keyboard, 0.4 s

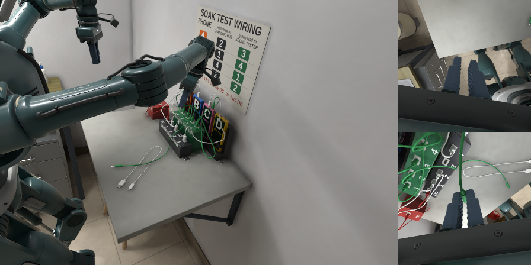R -10 370 742, -22 98 4, -19 0 -98, 9. L -354 295 862, 7 100 1, 9 0 -100, 13. Base. Camera 606, 8 55 83, 99 -14 0

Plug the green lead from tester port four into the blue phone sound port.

R> d7 r17 w49 i2 q30 l15 x9
